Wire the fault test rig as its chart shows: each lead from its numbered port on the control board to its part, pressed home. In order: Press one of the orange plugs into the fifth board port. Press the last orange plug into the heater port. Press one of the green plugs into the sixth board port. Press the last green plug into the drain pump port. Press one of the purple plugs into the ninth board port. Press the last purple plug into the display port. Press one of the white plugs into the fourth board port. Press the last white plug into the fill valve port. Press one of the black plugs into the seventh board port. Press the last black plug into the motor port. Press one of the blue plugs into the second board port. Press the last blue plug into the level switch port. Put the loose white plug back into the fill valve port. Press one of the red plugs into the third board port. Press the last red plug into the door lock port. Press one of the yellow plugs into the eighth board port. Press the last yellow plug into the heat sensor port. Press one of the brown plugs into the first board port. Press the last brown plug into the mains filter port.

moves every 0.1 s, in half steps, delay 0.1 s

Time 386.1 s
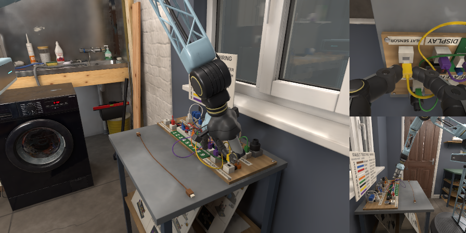C522 R537598399529593520456494590009t500482675i530596676m500514677r470596676e457442422

R499514502
R500514503
R500510500
hold
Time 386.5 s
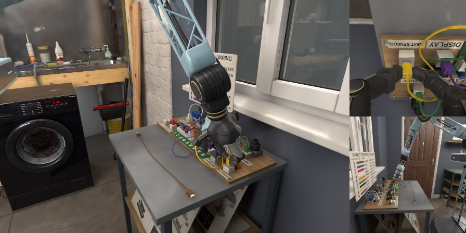C522 R537600400530593521456494590009t500482675i530596676m500514677r470596676e457444421

hold
R500510500
R500516500
R500520500
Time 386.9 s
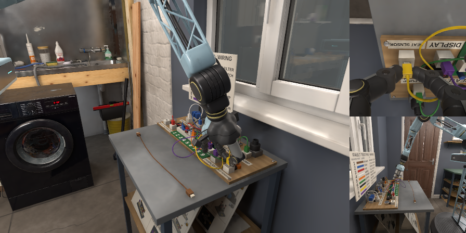C522 R537601400530593521456494590009t500482675i530596676m500514677r470596676e458444421

R498522499
hold
hold
hold
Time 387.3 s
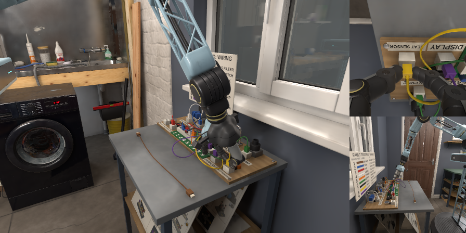C522 R538602400530593521456494590009t500482675i530596676m500514677r470596676e458445421

R500504500t500518492i500498501m500472486r500498501
R500498500t500515494i500499501m500476489r500499500
R500496500t500511496i500506497m500483493r500507497
Rt500501499i500517491m500497498r500519489
Rt500495500i500521487m500507500r500523486
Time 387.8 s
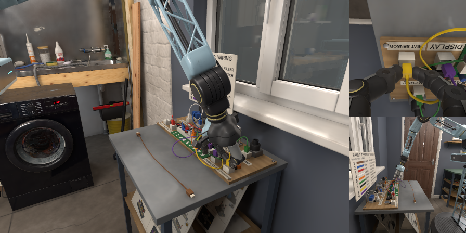C522 R537602400529593521456494590010t500481675i530596676m500514677r470596676e458445421

Rt500495501i500520487m500508501r500520486
Rt500495501i500515488m500508501r500514489
R498496499i500510492m500504501r500509493
R495478494t500499500i500506495m500501500
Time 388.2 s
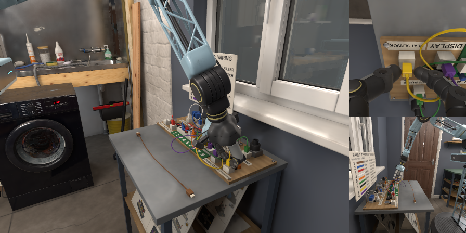C522 R538602400530593521456494590022t500476676i530620661m500522678r470621660e458444421

R492456484
R496452462
R503464435
R515472409
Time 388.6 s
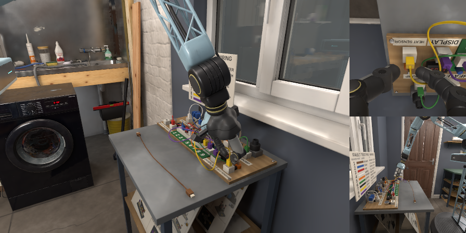C522 R536594394530593521456494590023t500476676i530625657m500523678r470625657e456438418

R521470398
R519454404
R516436422
R507424450502504501500
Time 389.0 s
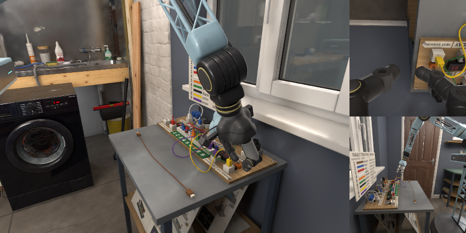C522 R540586374530593521456494589023t500476676i530625657m500523678r470625657e458435408

R498426473500510503500t500501500m500498500
R487446490501520506500t500503499i500498501m500496499r500499501
R478468499502530507500t500501500i500499500m500499500r500499500
R472488501501534508500t500502499i500499501m500497499
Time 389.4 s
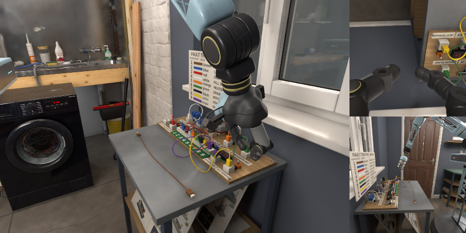C522 R539572369529594519465492593020t500477676i530623658m500520678r470625657e453428410

R470498503503538510500t500500501i500502499m500501500r500501499
R471504506503538510500r500505496
R469508505502538511500m500501501r500505496
R469508505502538511500
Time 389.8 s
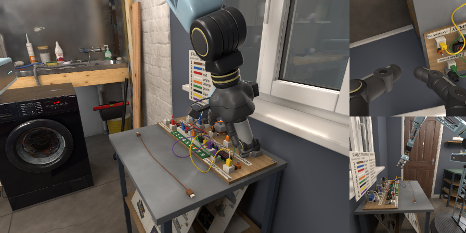C522 R533572369527595513493488599020t500477676i530625657m500521678r470623658e450427417

R469508505503538510500
R470508503503538510500
R469508505503538510500
R469508505503538510500
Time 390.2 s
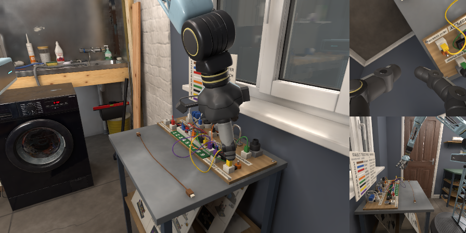C522 R526574370523597508522486597020t500477676i530625657m500521678r470623658e448429423

R469508505502538511500
R470510503502538511500
R470510503503538510500
R470512503503538510500
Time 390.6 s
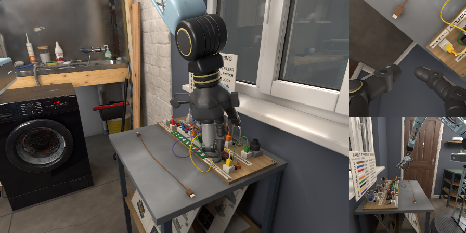C522 R520576371518598504549487586020t500477676i530625657m500521678r470623658e446431430

R470514503503536510500
R469518505503536510500
R469522505503538510500
R470528503502538511500
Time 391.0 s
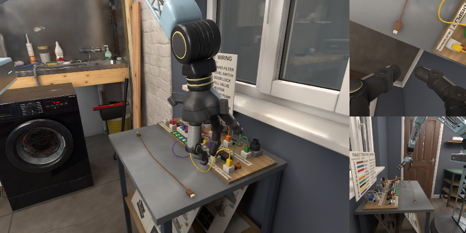C522 R513579372512599503571489569020t500477676i530625657m500521678r470623658e446435435

R472538501503536510500
R476560502504530508500
R482578501502524507500
R488576499501514506500e529550494
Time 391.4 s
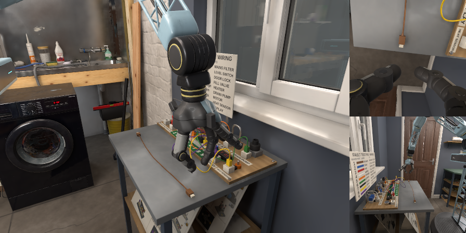C522 R507589372506600503587493550020t500477676i530625657m500521678r470623658e450445437

R493560500500508503500
R496532499
hold
hold
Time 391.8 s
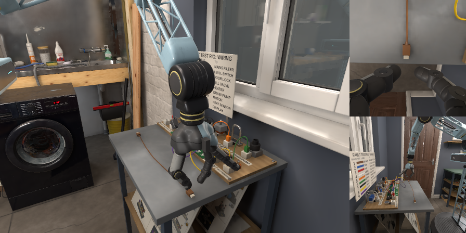C522 R506600372504600502589495544020t500477676i530625657m500521678r470623658e453450436

hold
hold
hold
R491516516
R482532531
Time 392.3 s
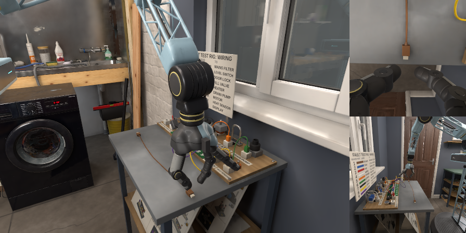C522 R506600372505600502589495545020t500477676i530625657m500521678r470623658e453450437

R481542533
R488540523
R496536509
R498530503
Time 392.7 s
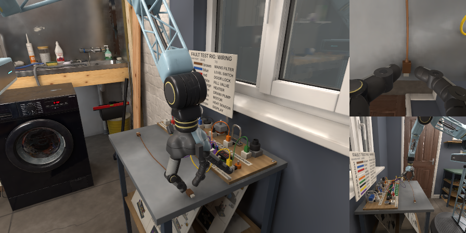C522 R503608378505600502589495545020t500477676i530625657m500521678r470623658e453455439

R499520502
hold
Rt500504500m500496500
Rt500505500m500494500
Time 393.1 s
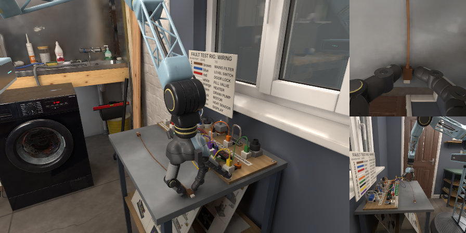C522 R503611378504600502589496545019t500478676i530625657m500521678r470623658e454456439

hold
Rt500505500m500494500
Rt500501500m500497499r500501499
Rt500503499i500497503m500493497r500498501
Ri500494505r500495504
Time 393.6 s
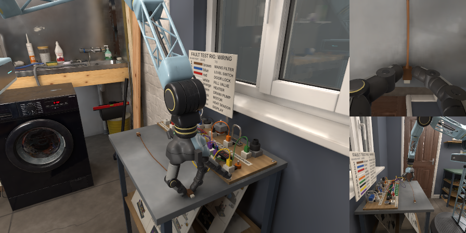C522 R503611378504600502589496545012t500481676i530625657m500516679r470623658e454456439

Rt500505498i500492507m500492497r500494505
Ri500493506m500493498r500497502
Rt500505499i500493505m500494498r500499501
Ri500496503
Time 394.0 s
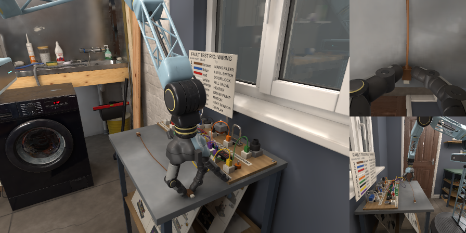C522 R503611378504600502589496545011t500480675i530617664m500515678r470613667e454456439

R496494505501498498500
R488472509500494497500i500496502r500501499
R477444510500490497500
R469424515501488498500
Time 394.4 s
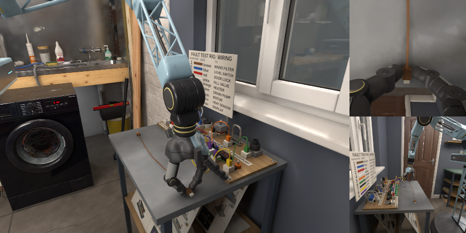C522 R501607379505600502588495547011t500481676i530612667m500515678r470614666e451450441

R465420517500486500500i500495503r500498501
R465418517499486502500
R464424521499482502500r500496502
R466434525498476499500r500496502
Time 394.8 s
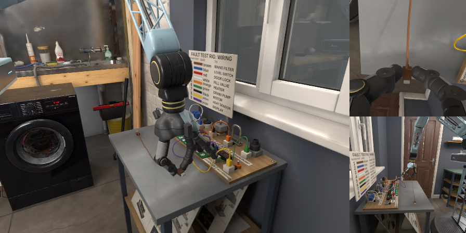C522 R494590383505600502583494556011t500481676i530607670m500515678r470611667e440435443

R470450530498468499500r500495503
R477466535498464499500
R481482536498464499500
R483492537500462500500
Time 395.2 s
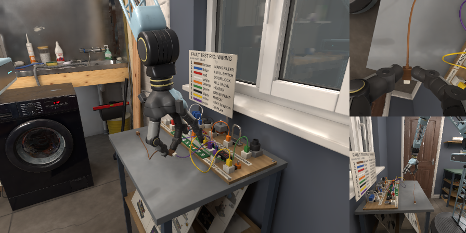C522 R488581389507600503567493574011t500481676i530606671m500515678r470607670e431425445

R485496536500462500500
R488498536498462499500
R487500535500462497500
R487500535500462497500
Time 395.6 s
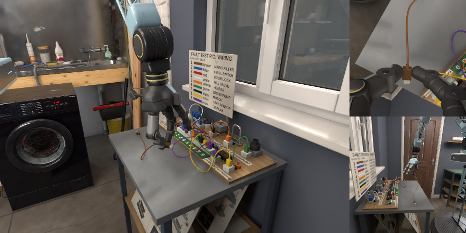C522 R485580397507600504544494590011t500481676i530606671m500515678r470606671e428421445

R488498533500464497500
R488500536500464497500
R487500538500462497500
R487500538500462497500
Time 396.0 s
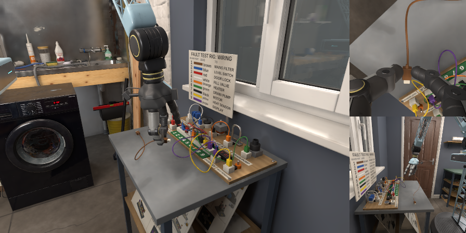C522 R482580405508600506518493598011t500481676i530606671m500515678r470606671e424418445

R486500539500462497500
R486502542500462497500
R487500545501462498500
R486500549501462498500
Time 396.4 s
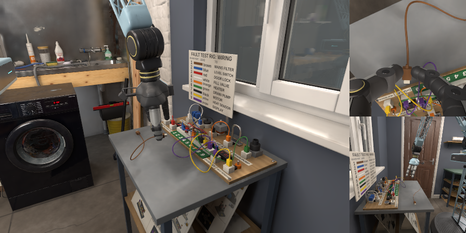C522 R479580413508599507489494599011t500481676i530606671m500515678r470606671e421415445

R485502551500464497500
R483504557500462497500
R484502565500462497500
R484502575500462497500
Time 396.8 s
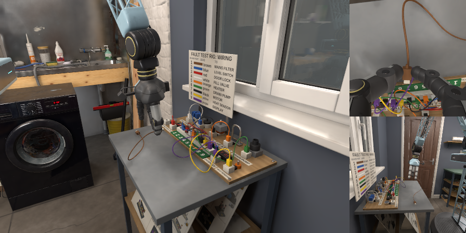C522 R476581425508599509462494592011t500481676i530606671m500515678r470606671e417413447

R481504586500462497500
R477506598500464497500
R478506603500464497500
R478506606500462497500
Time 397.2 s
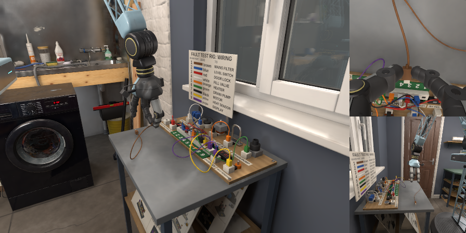C522 R472582444507599511439496579011t500481676i530606671m500515678r470606671e410414454

R480508607500462497500
R483510607501462496500
R492516604500464497500
R509520602501466498500
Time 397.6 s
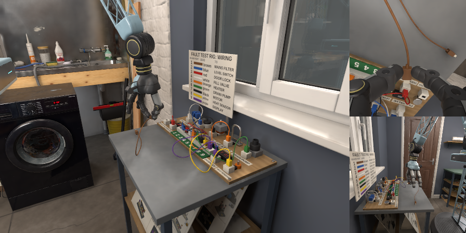C522 R468584466506599512419498559011t500481676i530606671m500515678r470606671e403417463

R530528597501468498500
R550536587501474498500
R559542579501478498500
R561544575502480497500
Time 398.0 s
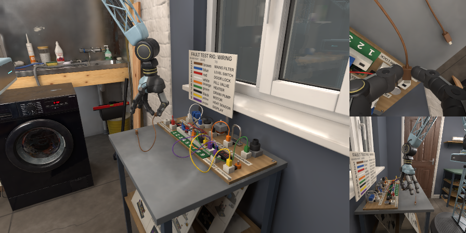C522 R475590486504599512408499540011t500481676i530606671m500515678r470606671e405430472

R547540567502486497500
R521530556
R501518538501498498500
R497508518
